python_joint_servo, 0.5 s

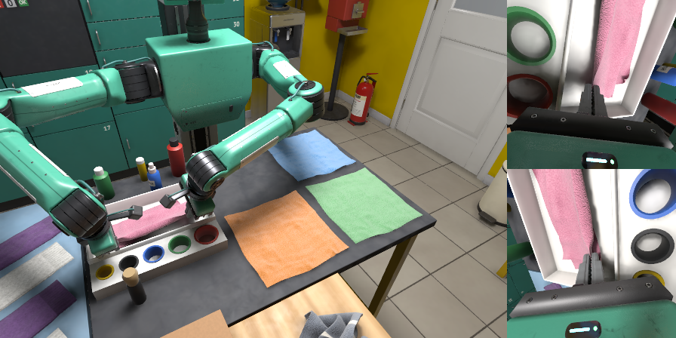R joints 108 62 -119 93 -65 95 -65, 513 -422 43, -41 12 -91, 91 6 -40, 3. L joints 93 -9 -99 66 -59 80 -14, 505 -217 44, -39 -17 -91, -92 -6 40, 2. Torso joints 503. Base. Camera 1124 -344 667, -70 37 -61, 46 89 1
right.servo_j([1.893, 1.083, -2.085, 1.625, -1.137, 1.656, -1.137])
right.gripper.move(0.003)
left.servo_j([1.619, -0.158, -1.719, 1.148, -1.031, 1.402, -0.250])
left.gripper.move(0.002)
torso.move(0.503)
base.move(0.000, 0.000, 0.000)

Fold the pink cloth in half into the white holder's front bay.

right.servo_j([1.943, 1.125, -2.092, 1.674, -1.209, 1.572, -1.199])
left.servo_j([1.687, -0.158, -1.752, 1.241, -1.118, 1.302, -0.120])
left.gripper.move(0.000)
torso.move(0.501)
